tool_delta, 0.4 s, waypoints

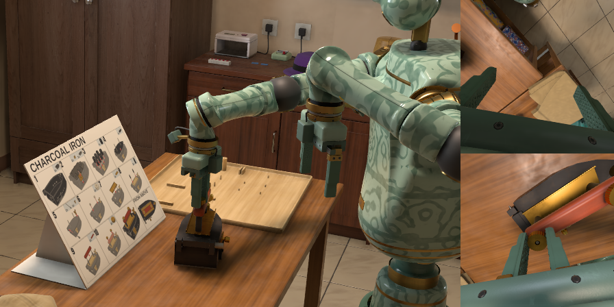R -27 694 1627, 0 100 -1, 43 1 90, 24. L 197 518 1350, 0 100 1, 29 1 -96, 110. Base. Camera 1635, 2 33 94, 100 -6 0

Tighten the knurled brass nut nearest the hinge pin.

R500499500501500604487 L500500500 B500500500
